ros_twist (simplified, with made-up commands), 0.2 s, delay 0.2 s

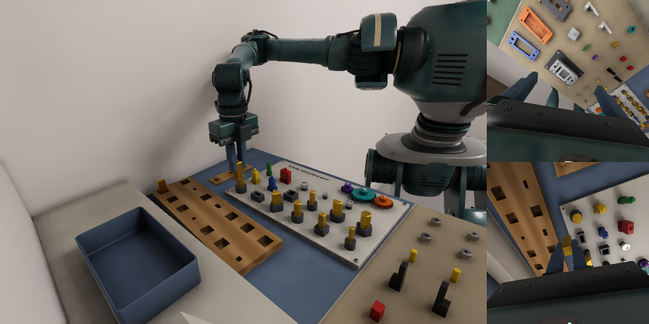R 296 -514 117, 0 -1 -100, -83 56 -1, 16. L 523 98 270, 0 0 -100, 0 -100 0, 110. Base. Camera 853 -295 420, -84 -31 -44, -30 95 -8

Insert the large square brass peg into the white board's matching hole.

right_twist: {linear: {x: -0.056, y: 0.221, z: -0.036}, angular: {x: -0.04, y: -0.02, z: 0.15}}
right_gripper: {position: 0.008}
left_twist: {linear: {x: 0.000, y: 0.000, z: 0.000}, angular: {x: 0.00, y: 0.00, z: 0.00}}
left_gripper: {position: 0.110}
cmd_vel: {linear: {x: 0.000, y: 0.000}, angular: {z: 0.00}}
